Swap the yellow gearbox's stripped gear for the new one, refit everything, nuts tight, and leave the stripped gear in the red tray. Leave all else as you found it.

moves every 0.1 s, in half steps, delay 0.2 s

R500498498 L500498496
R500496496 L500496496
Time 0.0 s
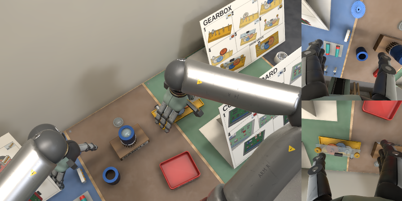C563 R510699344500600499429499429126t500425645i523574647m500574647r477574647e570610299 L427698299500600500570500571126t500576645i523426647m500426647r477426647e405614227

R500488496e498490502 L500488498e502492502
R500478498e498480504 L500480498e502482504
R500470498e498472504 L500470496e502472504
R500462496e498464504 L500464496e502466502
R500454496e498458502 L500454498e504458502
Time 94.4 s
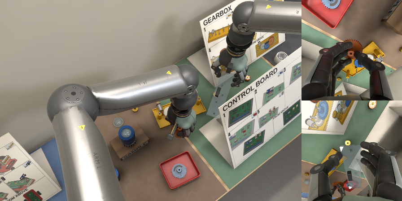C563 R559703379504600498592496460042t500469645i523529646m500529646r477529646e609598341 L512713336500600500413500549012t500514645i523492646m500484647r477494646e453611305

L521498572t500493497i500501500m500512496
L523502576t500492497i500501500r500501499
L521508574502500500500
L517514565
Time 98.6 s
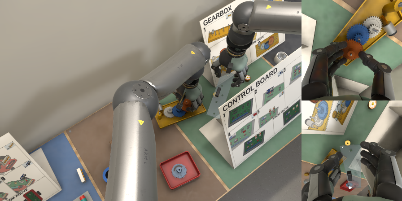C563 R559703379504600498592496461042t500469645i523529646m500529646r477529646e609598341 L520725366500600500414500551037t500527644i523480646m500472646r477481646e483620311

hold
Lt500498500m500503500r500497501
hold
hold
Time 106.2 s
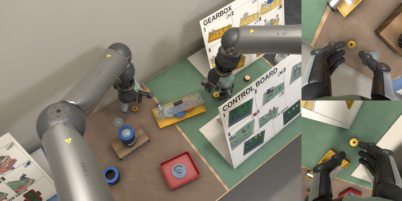C563 R551723375500600500595500468030t500476644i523524646m500524646r477525646e605610341 L466722364500600501464501407032t500525645i523476647m500476647r477476647e444621299

hold
Rt500499500
hold
hold
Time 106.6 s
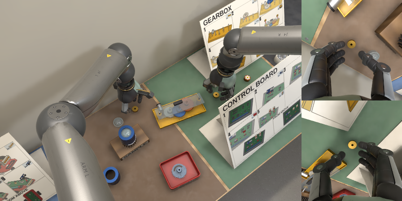C563 R552724375500600500597500474031t500475645i523524646m500524646r477524646e605610341 L466722364500600501464501407032t500525645i523476647m500476647r477476647e444621299

R500508498 L500508498498500502500
R502518498 L500518498
R502530498 L502530498
R502532498t500502500i500499500m500499500r500499500 L500534498t500498500i500502500m500503500r500503500
R502528496t500505500i500495500m500495500r500496500 L500530496t500494500i500506500m500506500r500506500
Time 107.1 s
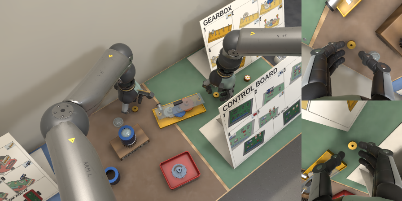C563 R552725375500600500597500474032t500474645i523524646m500524646r477524646e605611341 L466724364500600500464500407032t500525645i523476647m500476647r477476647e446622300

R502520498t500508500i500492500m500492500r500492500 L500520496t500491500i500509500m500510500r500509500
R500512498t500511500i500489500m500489500r500489500 L500512496t500489500i500511500
R500506496t500503500i500499500m500499500r500499500 L500504498t500494500i500506500m500506500r500506500
Rt500504499i500499500m500498500r500499500 L500500498t500499500i500506500m500502500r500506500
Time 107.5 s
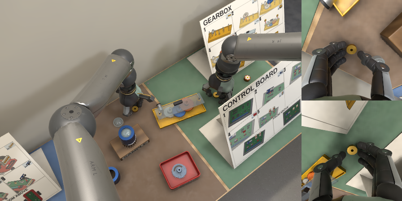C563 R553732375500600500597500474025t500478645i523520646m500520646r477521646e603615341 L466731364500600499464499407023t500521645i523480647m500481647r477481647e449626300

R500500498t500506497i500499499m500498499r500500499 Lt500496498i500501499m500504498r500502499
Rt500507497i500497499r500497499 Lt500492496i500503498m500506497r500503498
Rt500504498r500498499 Lt500488495i500504498m500507497r500503498
Rt500504499i500497499m500496499 L500500496i500505498
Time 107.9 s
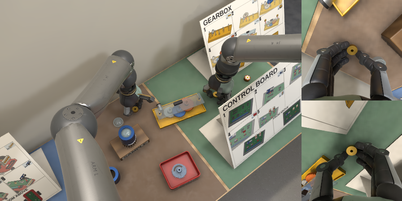C563 R553733375500600500597500474017t500482645i523517646m500517647r477518646e603616341 L466732364500600500464500407016t500518646i523486647m500484647r477487647e449627300

Rt500504499i500496499r500499500 Lm500507498r500502499
Rt500505498m500495498 Lt500491497i500506498m500508498
Rt500506498m500494498r500498500
Rt500507498i500494498m500493498r500497499
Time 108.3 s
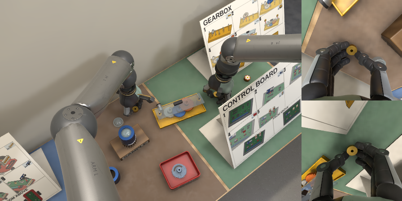C563 R553733375500600500597500474014t500485644i523516646m500517646r477515645e603616341 L466732364500600500464500407013t500515644i523485647m500484647r477490645e449627300

Rt500506498i500495498
Rt500503499i500496499m500495499r500499500
R500496498r500501501 L500496496
R500492498 L500492496
